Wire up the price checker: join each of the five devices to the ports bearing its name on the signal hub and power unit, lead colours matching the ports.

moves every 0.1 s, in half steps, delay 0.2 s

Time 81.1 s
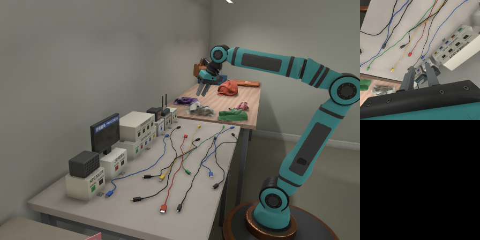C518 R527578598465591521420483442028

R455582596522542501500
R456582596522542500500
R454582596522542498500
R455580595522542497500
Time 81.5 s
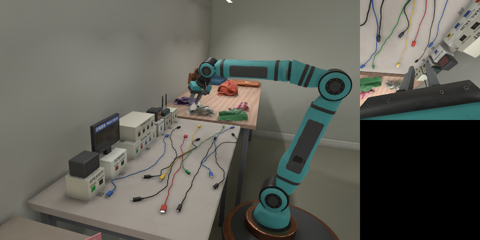C518 R519593615473587541408489462028

R456580594522542496500
R456580595522542494500
R454580592521542495500
R455578591519540493500
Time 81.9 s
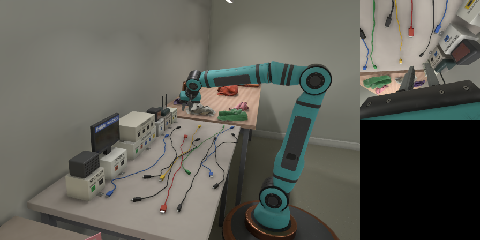C518 R511608632487581557401494486028

R461570579516536494500
R469558569514532493500
R479540548512524495500
R487526532508514497500
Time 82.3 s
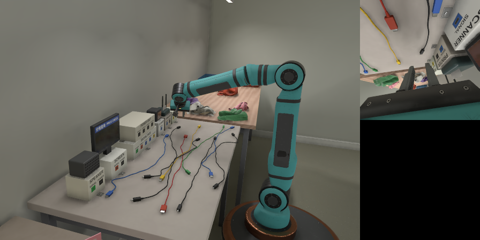C518 R503622649505575566401498510028

R495512515
R499504506502502500500
hold
R500498500
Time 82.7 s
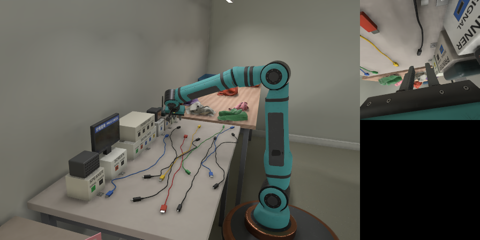C518 R500628656514571569402500521028

hold
hold
hold
R504504507
R506514517
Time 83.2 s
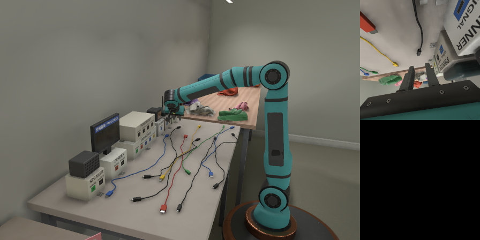C518 R500629656515571569402500521028

R509530533500502500500
R512544547
R513554552
R513556550
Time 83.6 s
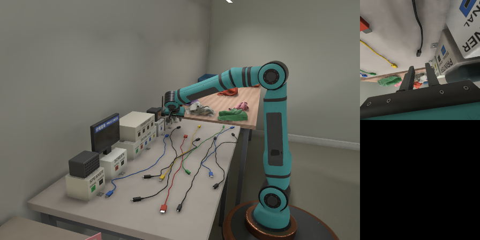C518 R500632660515571569402500522028

R510552535
R506544519
R502534508
R500522502
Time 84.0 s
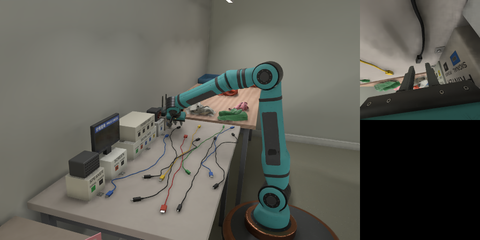C518 R502642668516571569402500522028

R502510500
hold
R502498500
hold
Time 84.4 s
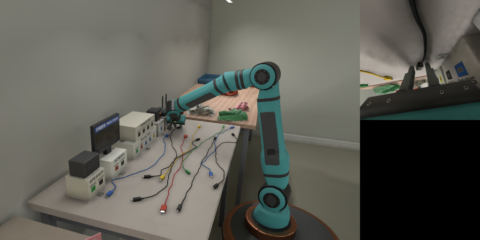C518 R502646668515571569402500522028

hold
hold
R502498500500500500472
hold
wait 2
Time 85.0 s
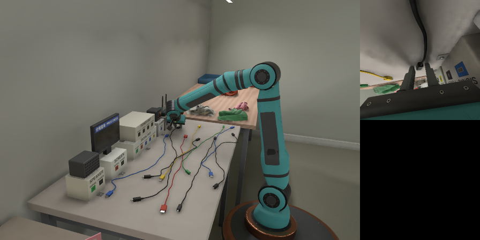C518 R502646668515571569402500522015

R502496498
R502488498500498500500
R502478498500494500500
R499468496500486500500
R499462496500476502500
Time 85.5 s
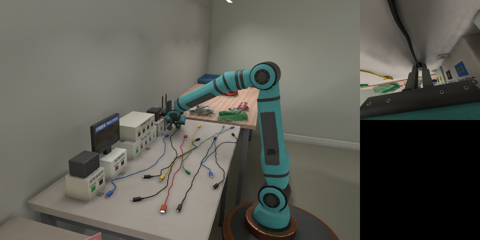C518 R502646668515571569402500522011

R499462496500466502500
R499462496500460502500
R498464496502456500500
R498468496502456500500
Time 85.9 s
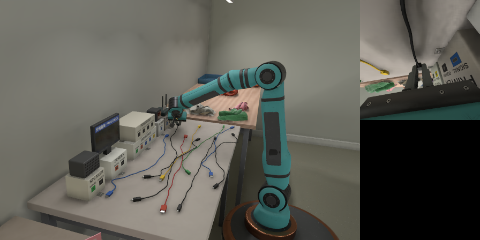C518 R502640668506571570400500509011

R500472496500454500500
R504474498500454502500
R509480497500456502500
R513484497500456500500
